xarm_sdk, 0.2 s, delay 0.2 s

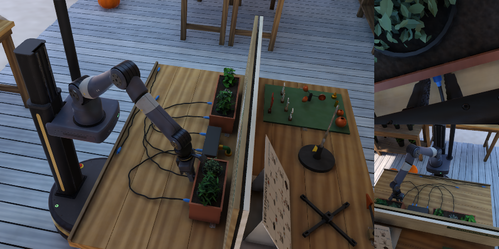R 642 -246 43, 26 1 -97, 1 -100 0, 24. Base. Camera 781 -1210 1222, -13 73 -67, 98 20 3
arm.set_servo_cartesian([642.5, -245.6, 42.8, -179.8, -14.8, 0.5])
arm.set_gripper_position(188)
base.move(0.0, 0.0, 0.0)

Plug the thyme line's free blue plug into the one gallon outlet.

arm.set_servo_cartesian([632.6, -244.5, 50.8, -179.8, -14.7, 0.5])
base.move(-0.3, 0.0, 0.0)
